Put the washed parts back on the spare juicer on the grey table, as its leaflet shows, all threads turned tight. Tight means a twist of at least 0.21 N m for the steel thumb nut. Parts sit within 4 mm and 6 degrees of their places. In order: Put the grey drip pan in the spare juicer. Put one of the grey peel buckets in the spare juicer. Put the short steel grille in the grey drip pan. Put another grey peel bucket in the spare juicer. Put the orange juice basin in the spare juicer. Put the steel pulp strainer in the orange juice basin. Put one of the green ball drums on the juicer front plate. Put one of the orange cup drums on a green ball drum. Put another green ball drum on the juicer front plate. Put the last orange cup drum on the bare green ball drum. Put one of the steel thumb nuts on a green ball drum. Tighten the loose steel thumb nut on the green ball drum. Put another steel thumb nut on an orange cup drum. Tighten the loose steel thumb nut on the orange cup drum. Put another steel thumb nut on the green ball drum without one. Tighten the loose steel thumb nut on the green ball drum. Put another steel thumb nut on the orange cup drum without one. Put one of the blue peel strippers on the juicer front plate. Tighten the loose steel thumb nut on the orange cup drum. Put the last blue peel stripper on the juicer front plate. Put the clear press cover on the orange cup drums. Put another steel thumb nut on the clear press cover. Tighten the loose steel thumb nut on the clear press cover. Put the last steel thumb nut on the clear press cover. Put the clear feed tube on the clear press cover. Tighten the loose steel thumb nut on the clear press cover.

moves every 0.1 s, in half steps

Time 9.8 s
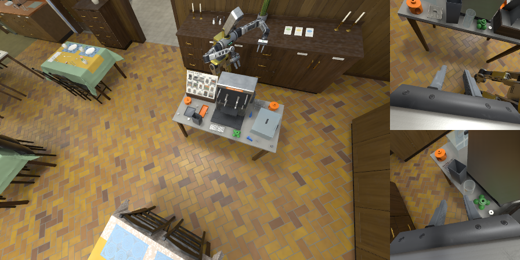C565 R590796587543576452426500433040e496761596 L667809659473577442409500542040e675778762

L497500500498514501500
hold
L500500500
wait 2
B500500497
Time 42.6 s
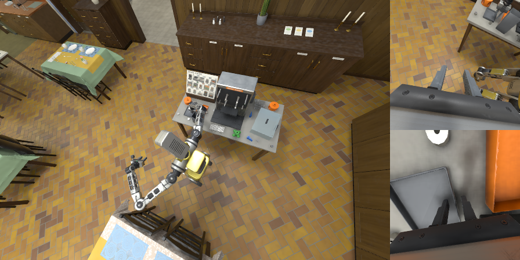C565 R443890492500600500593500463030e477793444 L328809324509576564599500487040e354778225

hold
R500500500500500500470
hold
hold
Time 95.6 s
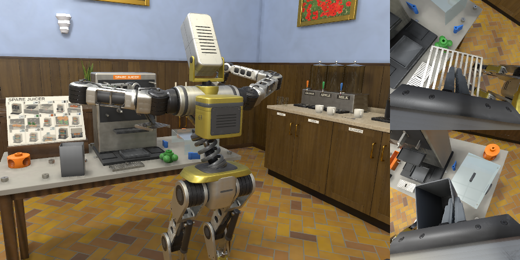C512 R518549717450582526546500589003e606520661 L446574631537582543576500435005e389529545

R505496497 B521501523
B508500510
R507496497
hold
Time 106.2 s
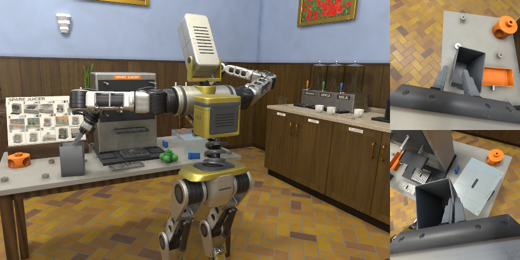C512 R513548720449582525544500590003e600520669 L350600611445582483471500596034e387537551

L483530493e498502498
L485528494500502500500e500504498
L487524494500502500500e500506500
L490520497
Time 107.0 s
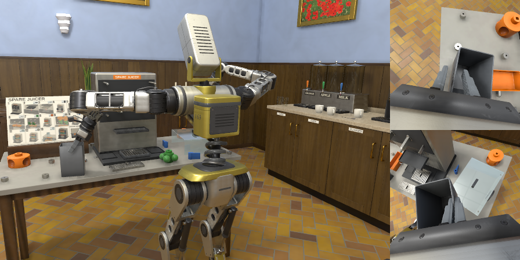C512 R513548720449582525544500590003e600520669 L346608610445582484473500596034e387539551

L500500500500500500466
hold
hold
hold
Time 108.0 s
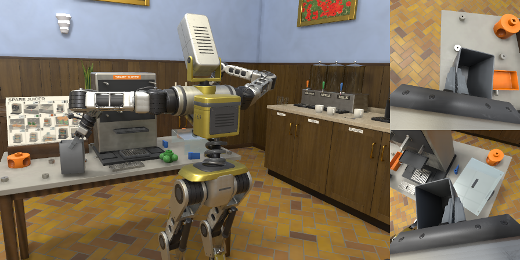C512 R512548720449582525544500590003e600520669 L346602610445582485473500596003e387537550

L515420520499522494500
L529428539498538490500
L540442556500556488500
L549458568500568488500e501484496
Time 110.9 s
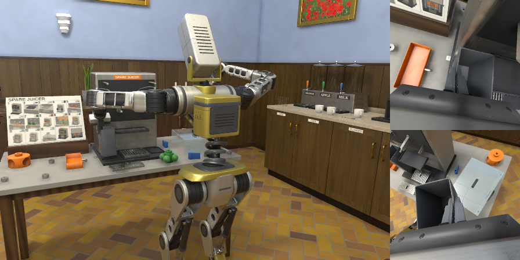C512 R512548720449582525544500590003e600520669 L361600678479585549588495546003e392540583

L493508509499500494500
L495506505501500496500
L496504501
L498504500
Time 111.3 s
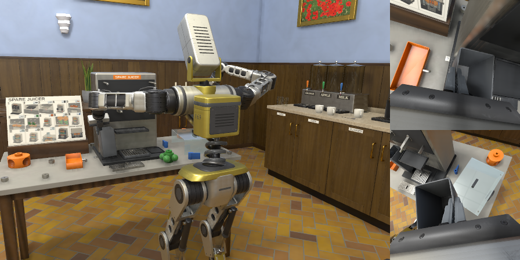C512 R512548720449582525544500590003e600520669 L360601679482585549588493547003e393542585

L494504497
L493502495
L493498495
L495498495498500500500
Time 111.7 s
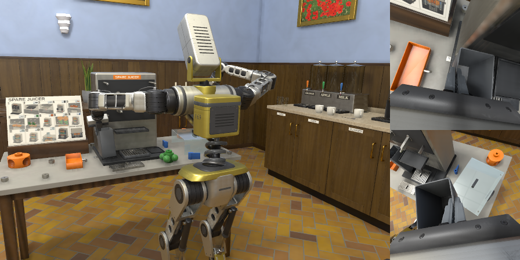C512 R512548720449582525544500590003e600520669 L359602679482585549588492546003e393542585

L496498497497498504500
L500500500497498506500
L502500502497500508500
L504500503495500507500
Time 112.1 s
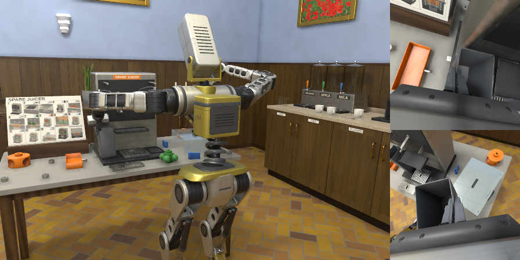C512 R513548720449582525544500590003e600520669 L359602679480586548588495546003e393542586

L503500505495500507500
L503500505497500508500
L499500506
L495500507
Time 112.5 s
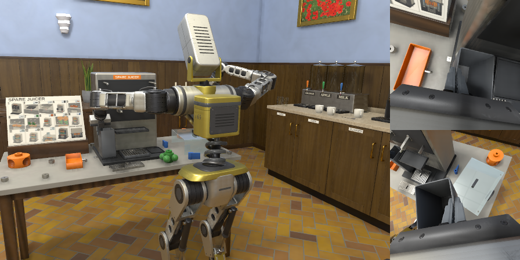C512 R513548720449582525544500590003e600520669 L360602680477586546589499546003e394541587

L493500507
L495500507
L498502502501498504500
L501504496503498505500
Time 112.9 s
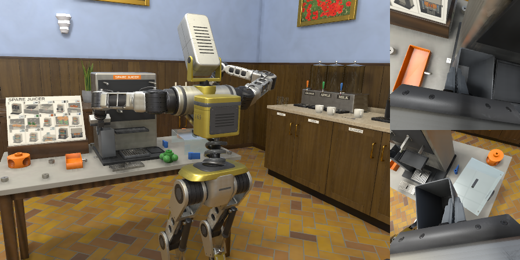C512 R513548720449582525544500590003e600520669 L360602681477586546589499546003e395542589

L499504494505498505500
L501506494506500503500
L499504494504500503500
L499504496
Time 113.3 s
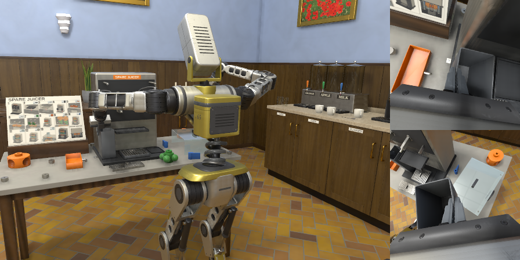C512 R513548720449582525544500590003e600520669 L360602680476583549589499546003e393542585

L498504498500498502500
hold
hold
hold
L498504500500500502513
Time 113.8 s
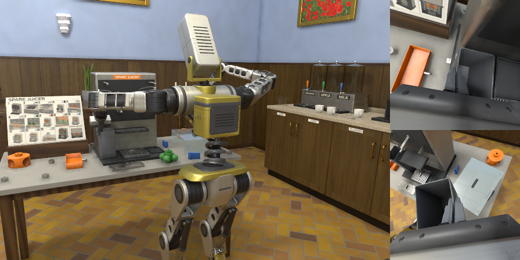C512 R513548720449582525544500590003e600520669 L360603680475583550589499546003e393542585

hold
hold
hold
L502496498
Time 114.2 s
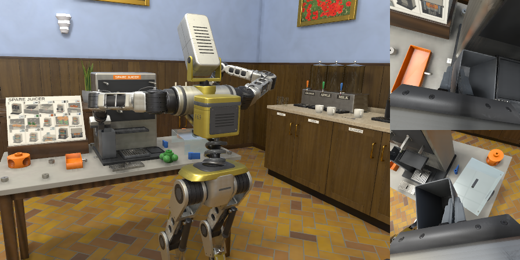C512 R513548720449582525544500590003e600520669 L360603680474583550589500546016e393542585

L503490494
L506482489
L510472485
L513466480
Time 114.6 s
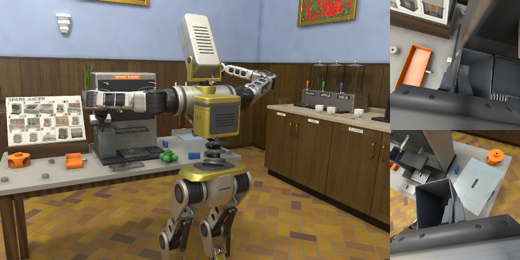C512 R512548720449582525544500590003e600520669 L361599678474583550589500546016e391540581

Re500500500 L516462476e488472470
L517458470
L522456463
L520458462
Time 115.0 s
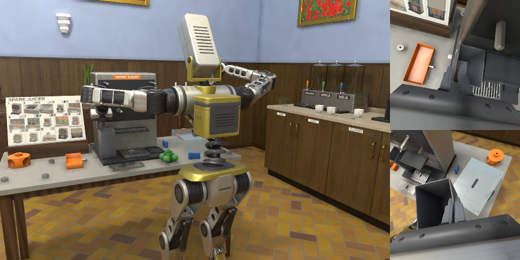C512 R513548720449582525544500590003e600520669 L365590671474583550589500546016e389534573

L514468472
L509482483
L503492492
hold
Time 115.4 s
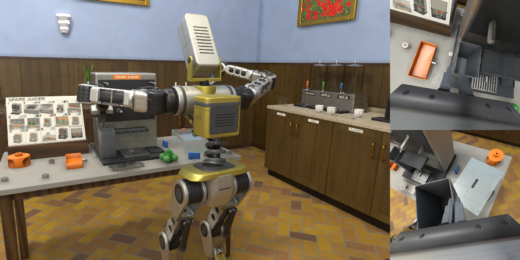C512 R513548720449582525544500590003e600520669 L367585667474583550589500546016e388532568

hold
L498508490496486499510
L492516475494470499500
L484526457492454501500
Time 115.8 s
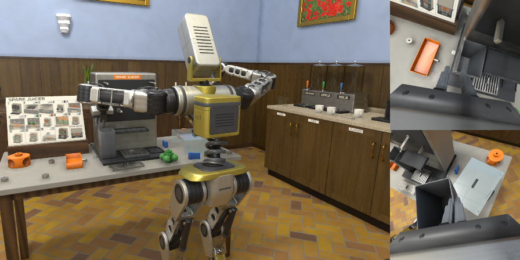C512 R513548720449582525544500590003e600520669 L367587664469584545583501556026e388532568

L480534442490438501500e501496504
L477538436491430505500e502498512
L477536436495428509500e502506512
L476542442498426512500e504516525
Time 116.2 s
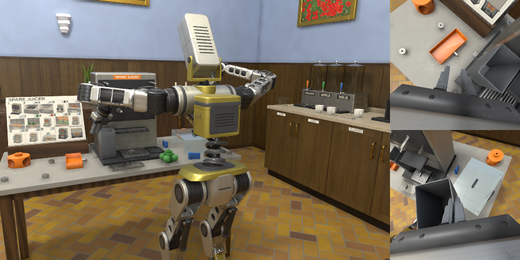C512 R513548720449582525544500590003e600520669 L362595651450585519546507589026e388533570

L476550454500428516500e510520544
L476560472503430521500
L473570488504430525500
L472574496504434529500
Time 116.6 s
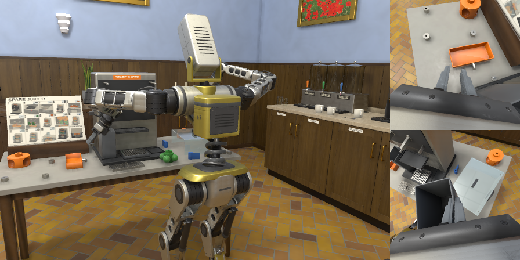C512 R513548720449582525544500590003e600520669 L356608644436576489492508599026e392540583

L472574498506442529500
L469568491505460523500
L466560487504478515500
L469544489503490507500
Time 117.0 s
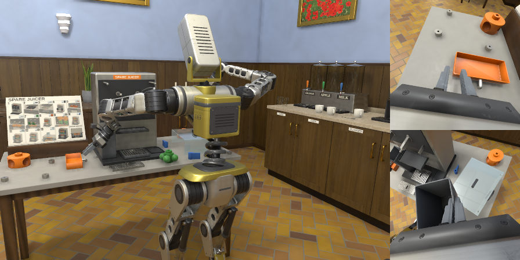C512 R513548720449582525544500590003e600520669 L349623642430565469460501592026e401554597

L479530493
L488514496
hold
hold
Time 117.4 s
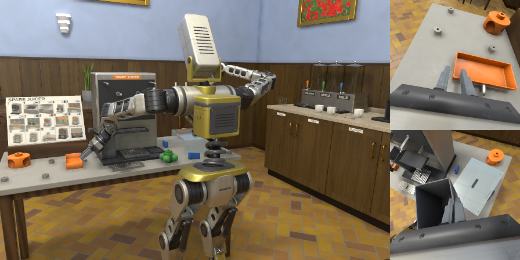C512 R512548720449582525544500590003e600520669 L346627641430564468459500591026e403557598

hold
L518490503499510496515e485476490
L540480506499520490500e468460469
L562468505498530486500e460450456
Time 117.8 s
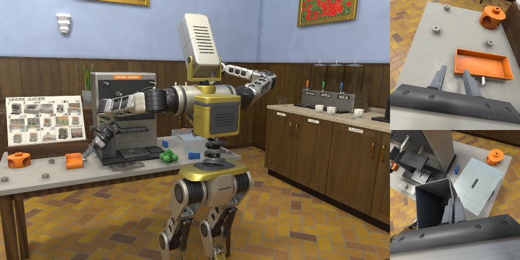C512 R513548720449582525544500590003e600520669 L352624642431568475468502595041e400553594

L578462507497538481500e461452448
L591454511497546481500e466454444
L601448513499552482500e473454451
L607446514499554482500e478456454
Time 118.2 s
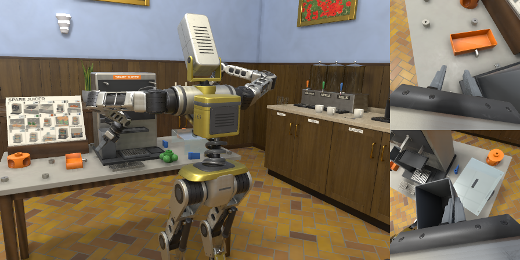C512 R513548720449582525544500590003e600520669 L373613644436577499505506600041e392542583

L609446512498556484500e484464461
Re500500500 L609446514500558488500e489468468
L609444514501560492500e495470479
L611442514503560494500e498472486
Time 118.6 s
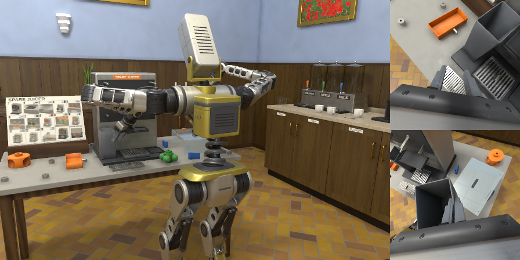C512 R513548720449582525544500590003e600520669 L397601647447581526548504588041e390534576

L611442514505558497500e498474488
L609442514508558501500e501476496
L609442514508558503500e503476505
L593452512508548503500e505478509
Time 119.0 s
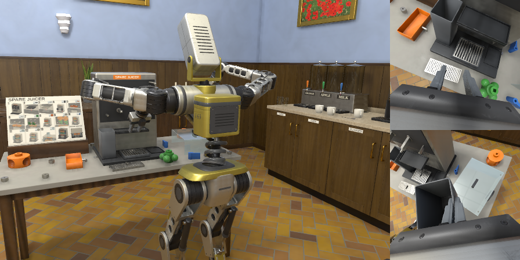C512 R512548720449582525544500590003e600520669 L421588650463578550580500559041e390529575

L566466508506534503500
L536480503504520503500
L514492502
L504500501
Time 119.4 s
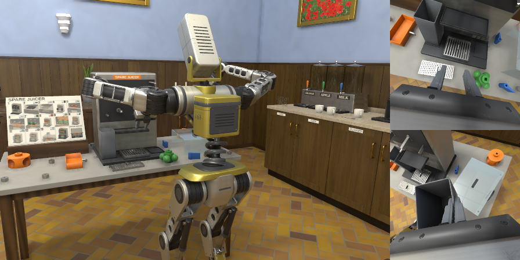C512 R513548720449582525544500590003e600520669 L428585651468577556587500549041e390527576

hold
hold
B502500495
B509500482
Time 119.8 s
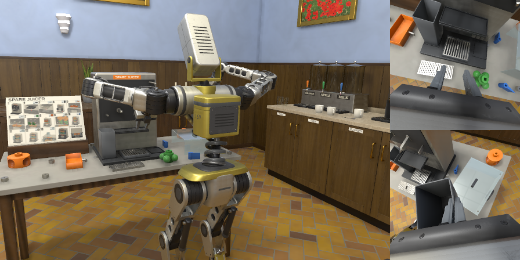C512 R514548720449582526545500589003e600520669 L428585652469577556588500548041e390527577

R502500500 L500500502 B518499465
B525499450
R504502503 L501500504 B530499440
B533498436
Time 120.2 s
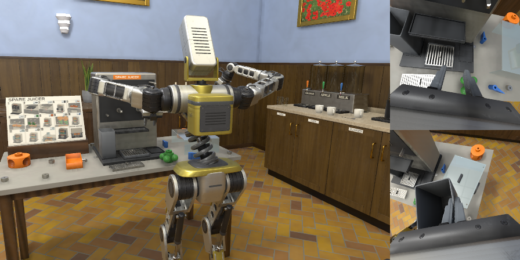C512 R533548729454582534559500581003e609520665 L438585676478577560594500534041e388527604

B532498437
B529498443
B523499453
B515499468
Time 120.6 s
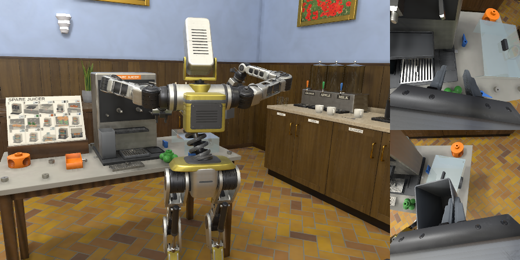C512 R554549736460582540571500571003e619520658 L451585698488577563598500518041e391527637

R498498500 L498500498 B507500485
R496496499
hold
L498500498
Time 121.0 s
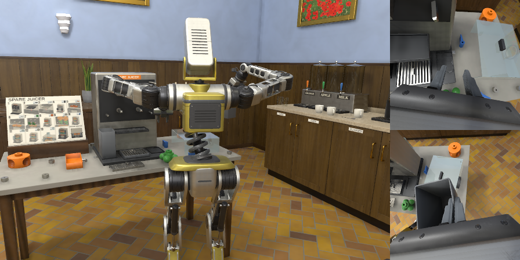C512 R555548736460582541572500570003e620520658 L452585699489577563599500517041e391527642

hold
hold
hold
L485488490498500500485
L469474479494498497500
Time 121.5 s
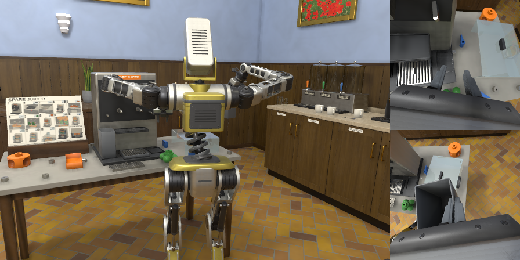C512 R555548736460582541572500570003e620520658 L450584699489577563599501517032e390526640

L446456466492496497500
L430444455488496496500
L423438448487496494500
L421436446487496494500
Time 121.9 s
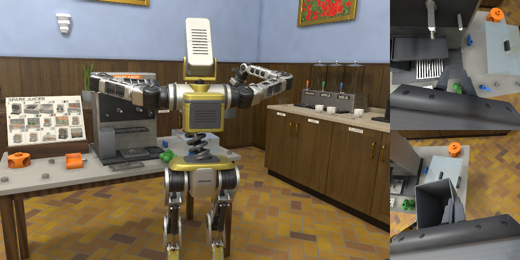C512 R555548736460582541572500570003e620520658 L436573689490582556598498520026e380525620

L419436448486496496500
L417436447486496496500
L415444449486496496500
L410456450486496496500
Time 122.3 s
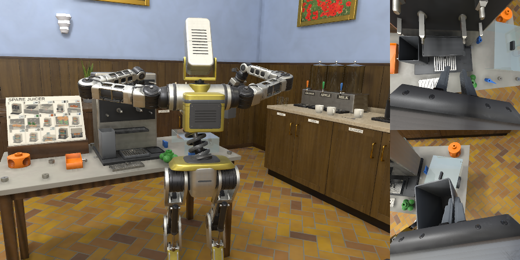C512 R555548736460582541572500570003e620520658 L418559678492587548597496522026e376530599

L402472451486494496500
L394486452484494496500
L390494453484494498500
L390498453484494498500
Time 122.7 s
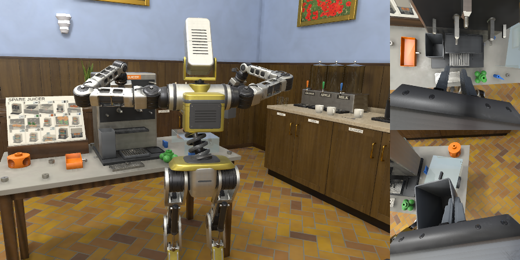C512 R555548736460582541572500570003e620520658 L396555667494592539596496526026e377537586

L392500454484494496500e506524473
L395506458484494496500e507520483
L403526470486494498500
L416552483486494498500
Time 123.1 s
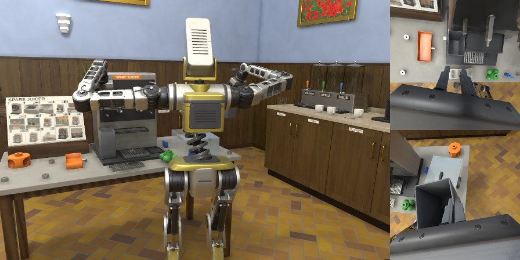C512 R555548736460582541572500570003e620520658 L374557659496596529595495530026e378541581

L430580496484494498500
L439596505484496500500
L442602510486496500500
L444602512488494498500
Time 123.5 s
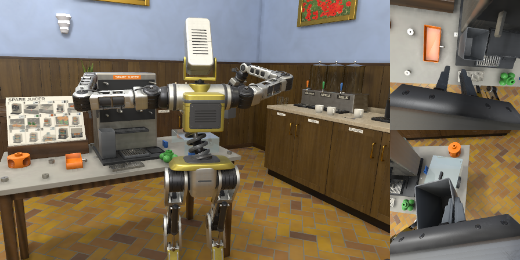C512 R555548736460582541572500570003e620520658 L360576659498598518594496534026e378541581

L444604510486494498500
L442604510486494498500
L442604512488494500500
L444602510488494500500
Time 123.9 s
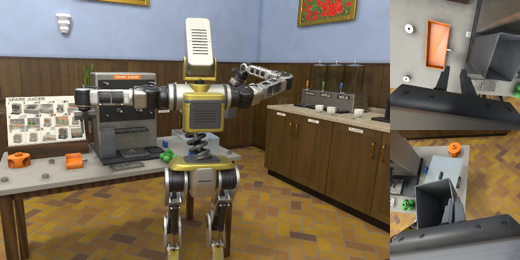C512 R555548736460582541572500570003e620520658 L348599661499600508592498538026e376538591

L450600509488496498500
L458594508490496499500e500500579
L473586506494498501500
L488576502
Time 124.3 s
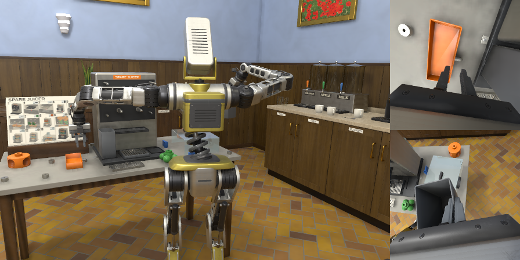C512 R555548736460582541572500570003e620520658 L339619663501600501591499540026e376538607

L496558499
L498536500
L500518502
hold
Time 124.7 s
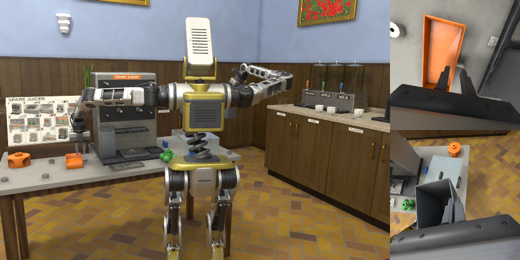C512 R555548736460582541572500570003e620520658 L338628663500600500591500540026e377541611

hold
hold
L500504502
L501512504500498500500
L501522506
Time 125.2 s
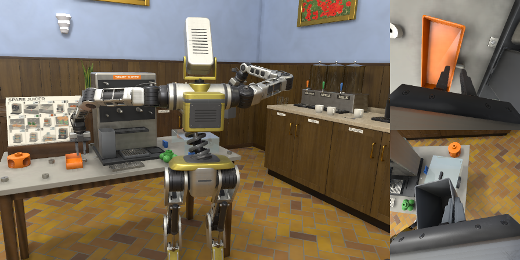C512 R555548736460582541572500570003e620520658 L339630663500600500591500541026e377542612

L501528504
L502526502
L500516502
L500506502
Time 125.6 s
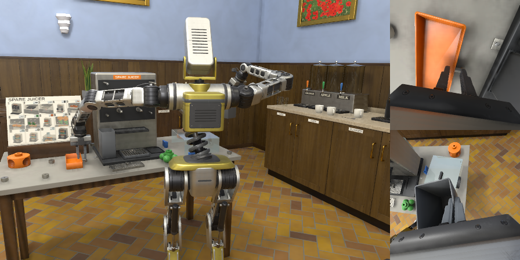C512 R555548736460582541572500570003e620520658 L339635664500600500591500541026e378544615

L500502500
hold
L500500500500500500474
hold
